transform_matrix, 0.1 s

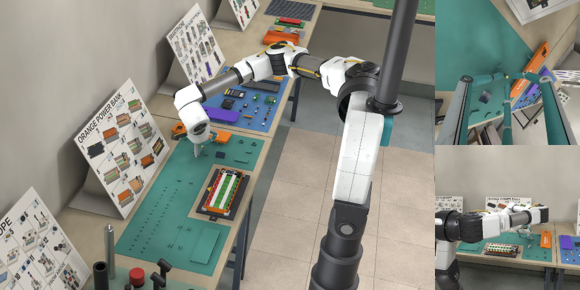R 545 -405 29, 8 -65 -76, 4 -76 65, 21, tips 0 -18 200, 15 8 199, -14 8 199. Base. Camera 65 1356 1227, 20 -81 -55, -96 -27 6
matrix: 0.996 0.041 0.079 0.545 0.083 -0.759 -0.645 -0.405 0.034 0.649 -0.760 0.029; gripper: 0.021; thumb: 0.000 -0.018 0.200; index: 0.015 0.008 0.199; middle: -0.014 0.008 0.199
base: 0.000 0.000 0.000

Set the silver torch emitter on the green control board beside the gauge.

matrix: 0.950 -0.309 0.055 0.545 -0.243 -0.835 -0.493 -0.408 0.198 0.455 -0.868 0.033; thumb: 0.000 -0.017 0.200; index: 0.014 0.008 0.199; middle: -0.014 0.008 0.200
